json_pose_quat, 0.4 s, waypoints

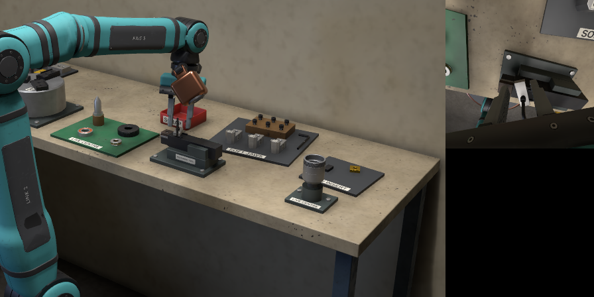R 463 184 954, -14 -11 -98, 88 -47 -7, 35. Base. Camera -114 -1484 1679, 35 84 -41, 93 -38 2
{"arm": {"position": [0.463, 0.184, 0.954], "rotation": [0.013, 0.853, 0.514, -0.089], "gripper": 0.035}, "base": [0.000, 0.000, 0.000]}

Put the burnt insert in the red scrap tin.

{"arm": {"position": [0.450, 0.189, 0.963], "rotation": [0.010, 0.716, 0.696, -0.052]}}
